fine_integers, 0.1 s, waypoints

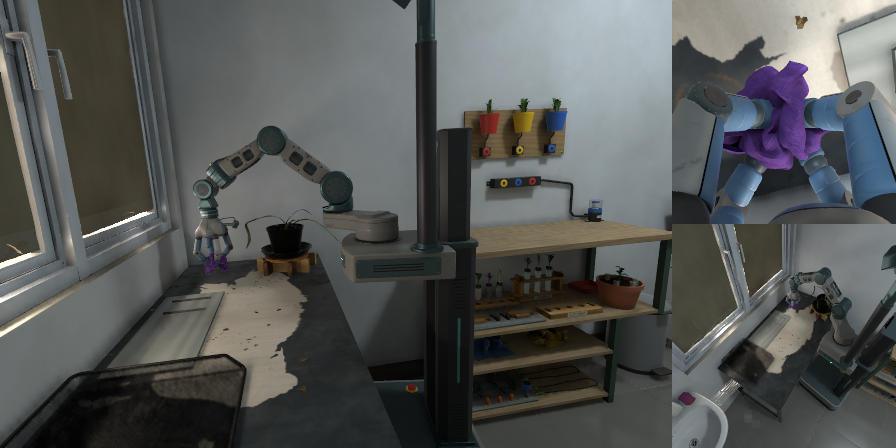R 639 -95 98, 0 0 -100, 82 57 0, 18, tips 0 -16 152, 17 0 153, 0 21 155, -16 0 153. Base. Camera 161 1067 424, 3 -98 -18, -100 -2 -5
63926,-9535,9807,-14538,-27801,32,1830,0,-1585,15247,1677,0,15287,0,2145,15484,-1615,0,15307,0,0,0

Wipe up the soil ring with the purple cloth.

64626,-12431,8314,-15859,-27142,37,442,0,-458,14661,-343,0,14028,0,-426,14028,487,0,14006,12,0,6
